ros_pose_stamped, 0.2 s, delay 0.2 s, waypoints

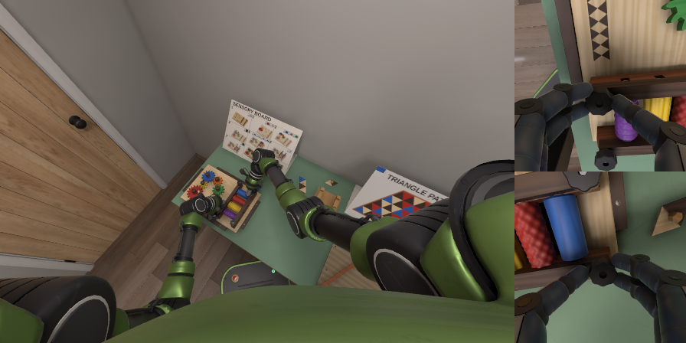R 506 -62 83, 1 0 -100, 70 -72 0, 23, tips 0 -20 146, 12 20 147, -12 20 147. L 422 129 81, 0 0 -100, 62 -78 0, 19, tips 0 19 144, 12 -16 145, -12 -17 146. Base. Camera 100 -10 1025, 48 -8 -88, -16 -99 0
right_pose: {position: {x: 0.5064, y: -0.0618, z: 0.0827}, orientation: {x: 0.926, y: 0.377, z: 0.006, w: 0.000}}
right_gripper: {position: 0.0232}
right_thumb: {thumb_x: 0.0000, thumb_y: -0.0203, thumb_z: 0.1458}
right_index: {index_x: 0.0115, index_y: 0.0199, index_z: 0.1470}
right_middle: {middle_x: -0.0115, middle_y: 0.0201, middle_z: 0.1470}
left_pose: {position: {x: 0.4221, y: 0.1287, z: 0.0806}, orientation: {x: -0.944, y: -0.330, z: -0.002, w: 0.002}}
left_gripper: {position: 0.0186}
left_thumb: {thumb_x: 0.0000, thumb_y: 0.0190, thumb_z: 0.1444}
left_index: {index_x: 0.0115, index_y: -0.0163, index_z: 0.1454}
left_middle: {middle_x: -0.0115, middle_y: -0.0173, middle_z: 0.1460}
base: {forward: 0.0000, left: 0.0000, turn_left: 0.000}

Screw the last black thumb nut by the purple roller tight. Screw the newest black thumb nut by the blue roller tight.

right_pose: {position: {x: 0.5053, y: -0.0615, z: 0.0817}, orientation: {x: 0.922, y: 0.387, z: 0.003, w: 0.000}}
right_gripper: {position: 0.0043}
right_thumb: {thumb_x: 0.0000, thumb_y: 0.0048, thumb_z: 0.1335}
right_index: {index_x: 0.0115, index_y: -0.0022, index_z: 0.1378}
right_middle: {middle_x: -0.0115, middle_y: -0.0012, middle_z: 0.1387}
left_pose: {position: {x: 0.4218, y: 0.1290, z: 0.0812}, orientation: {x: -0.945, y: -0.327, z: -0.004, w: 0.000}}
left_gripper: {position: 0.0039}
left_thumb: {thumb_x: 0.0000, thumb_y: 0.0037, thumb_z: 0.1383}
left_index: {index_x: 0.0115, index_y: -0.0060, index_z: 0.1413}
left_middle: {middle_x: -0.0115, middle_y: -0.0032, middle_z: 0.1409}
